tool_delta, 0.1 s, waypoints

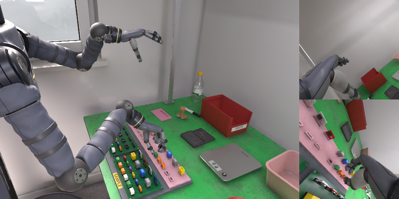R 48 593 682, 22 84 -49, 91 0 41, 17, tips 15 31 124, 24 63 125, 6 63 125, -10 40 66, -21 39 59. L 8 230 902, 66 74 13, -73 67 -15, 96, tips 15 12 123, 21 -106 124, 4 -106 125, -13 -107 122, -28 -104 102. Base. Camera 1421, 1 46 89, 100 -3 0

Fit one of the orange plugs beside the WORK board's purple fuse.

R500506515500500500499t500500500m500500500r500500500l500500500 L500501500499500500500
